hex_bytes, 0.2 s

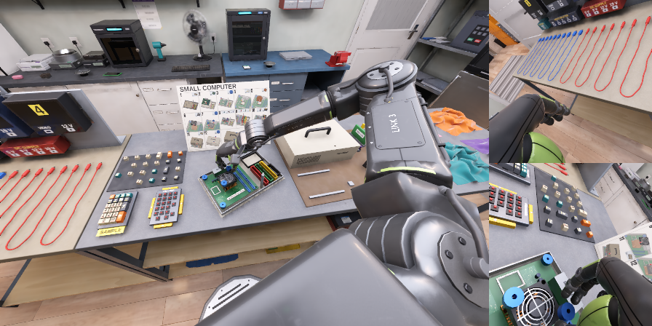R -64 491 417, 0 100 0, -90 0 44, 27, tips 15 26 124, 24 68 126, 6 68 125, -10 40 66, -21 39 59. L -567 352 -11, 1 100 0, 89 -1 -46, 96, tips 15 12 123, 21 -106 124, 4 -106 125, -13 -107 122, -28 -104 102. Base. Head -28 48. Camera 571, 0 74 67, 100 0 0

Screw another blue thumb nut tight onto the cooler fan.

7FD803802800800800BD480181F8007FF7D48018077D8800800800800800800800800800800800800800000800800800800800800800800800800800800800800800800800800800800
